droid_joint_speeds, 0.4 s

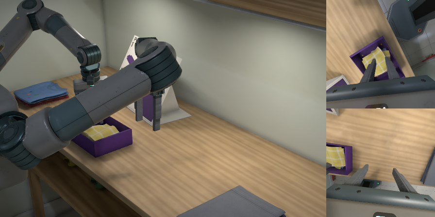R joints 125 33 -115 107 -60 80 64, 543 -162 978, -5 0 -100, 0 -100 0, 90. L joints 120 27 -112 121 -71 72 -26, 480 93 911, 1 1 -100, -93 37 0, 34. Torso joints 568. Base. Camera -372 -1507 1754, 54 74 -41, 80 -60 -3

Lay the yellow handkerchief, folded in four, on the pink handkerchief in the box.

[0.00, 0.00, 0.00, 0.00, 0.00, 0.00, 0.00, 0.30, -0.02, -0.08, -0.11, 0.02, -0.05, -0.13, 0.67, 0.74, -0.002, 0.000, 0.000, 0.000]
